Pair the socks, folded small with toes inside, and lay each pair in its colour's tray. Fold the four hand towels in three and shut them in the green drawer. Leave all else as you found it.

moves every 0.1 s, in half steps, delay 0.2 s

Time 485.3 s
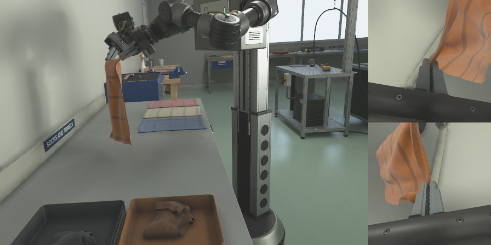C516 R416523589471559425441427466003e427509696 L436518558416552486545583533003e534499520

R517516497497486472500 L503488507501498506500
R517516497495486471500 L503488507501498506500
R515516495496486469500 L504490505504498505500
R514516497496484469500 L504490505504498505500
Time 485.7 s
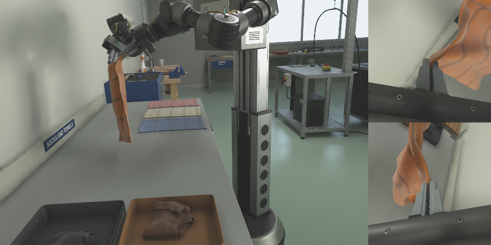C516 R419526589491561421431439460003e428510698 L437516559414550486543583535003e533499520

R517516497495484471500 L507490504502498504500
R518516495495486471500 L508490503501498506500
R519516493497486472500 L506488502501498506500
R520516492498486470500 L506490502502498504500
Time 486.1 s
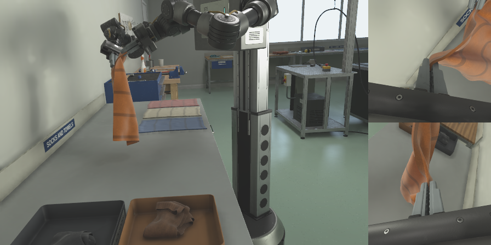C516 R422529588513558420424454454003e429512697 L437514560413547486540584537003e533499520

R521514490498486470500e502498479 L506488502502498504500
R520516487498486470500e500492478 L506490502502498504500
R522516485497486472500e500492474 L506488502504498505500
R524516482495486471500 L509488501504498505500
